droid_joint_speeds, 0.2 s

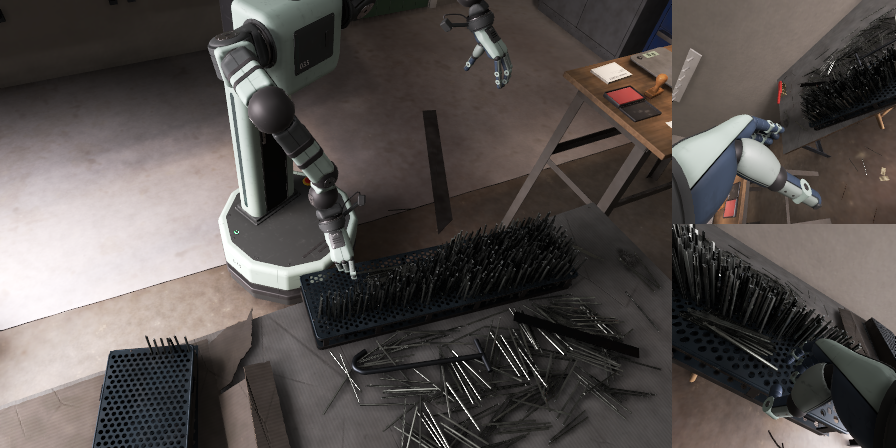R joints 107 26 22 108 27 40 27, 511 -247 76, 18 26 -95, 77 -64 -3, 22, tips 14 21 91, 13 77 100, 6 36 62, -8 34 55. L joints 152 41 48 113 60 -8 -23, 504 221 409, 0 0 -100, -100 0 0, 81, tips 13 10 103, 18 -89 104, 3 -89 105, -11 -90 102. Torso joints 623. Base. Camera 987 -880 1161, -42 49 -76, 73 68 4

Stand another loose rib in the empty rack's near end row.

[-0.02, 0.13, -0.10, -0.01, -0.30, 0.10, -0.13, 0.77, 0.000, 0.000, 0.000, 0.000, 0.000, 0.000, 0.000, 0.000, 0.000, 0.000, 0.000, 0.000, 0.00, 0.00, 0.00, 0.00, 0.00, 0.00, 0.00, 0.00, 0.000, 0.000, 0.000, 0.000, 0.000, 0.000, 0.000, 0.000, 0.000, 0.000, 0.000, 0.000, 0.000, 0.000, 0.000, 0.00]
